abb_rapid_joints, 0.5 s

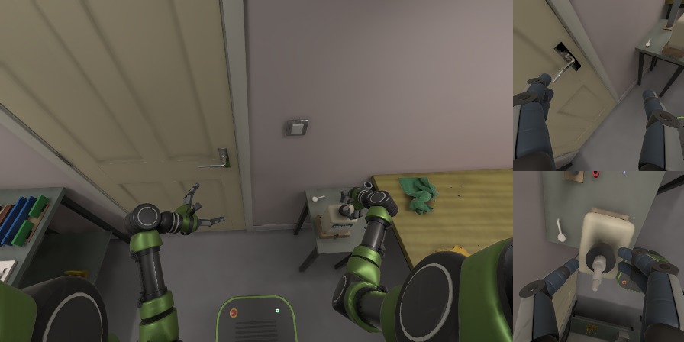R joints 35 4 84 40 -62 116, 507 -431 251, 11 1 -99, -95 -31 -10, 55, tips 0 -37 145, 12 35 147, -12 35 146. L joints 16 -16 126 49 -107 13, 457 157 443, 73 -41 -54, -66 -62 -43, 126, tips 0 75 145, 12 -74 147, -12 -74 147. Torso joints 823. Base. Camera 105 -4 1138, 57 -2 -82, -4 -100 0
T_ROB_R: MoveAbsJ [34.8,4.5,83.8,39.6,-62.0,115.8], vmax, fine, tool0;
T_ROB_R: g_MoveTo 55.0;
T_ROB_R: Set_thumb [0.0,-36.9,144.9];
T_ROB_R: Set_index [11.5,35.2,146.6];
T_ROB_R: Set_middle [-11.5,35.3,146.4];
T_ROB_L: MoveAbsJ [15.7,-15.9,125.6,49.0,-107.0,13.2], vmax, fine, tool0;
T_ROB_L: g_MoveTo 126.1;
T_ROB_L: Set_thumb [0.0,75.2,145.4];
T_ROB_L: Set_index [11.5,-74.1,146.5];
T_ROB_L: Set_middle [-11.5,-74.1,146.5];
Set_torso [823.2];
Set_base [0.0,0.0,0.0];

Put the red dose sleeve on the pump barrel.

T_ROB_R: MoveAbsJ [37.0,6.8,84.8,30.5,-41.9,133.2], vmax, fine, tool0;
T_ROB_R: g_MoveTo 56.0;
T_ROB_R: Set_thumb [0.0,-36.9,145.9];
T_ROB_R: Set_index [11.5,35.7,146.7];
T_ROB_R: Set_middle [-11.5,35.8,146.4];
T_ROB_L: MoveAbsJ [15.6,-15.7,125.5,49.0,-106.9,13.3], vmax, fine, tool0;
Set_base [0.1,0.0,0.0];
